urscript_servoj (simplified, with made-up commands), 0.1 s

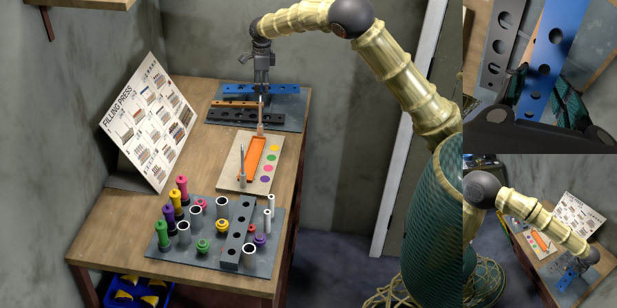R joints 140 -1 -40 92 30 -59 -62, 722 -549 90, 0 0 -100, 22 -97 0, 52. Torso joints 476. Camera 405 997 1140, 21 -72 -66, -97 -25 -3
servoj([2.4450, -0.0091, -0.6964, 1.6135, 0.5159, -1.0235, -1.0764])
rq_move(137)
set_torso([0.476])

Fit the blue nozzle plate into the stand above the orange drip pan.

servoj([2.5219, -0.0491, -0.6746, 1.6483, 0.4754, -1.0594, -1.1765])
rq_move(151)
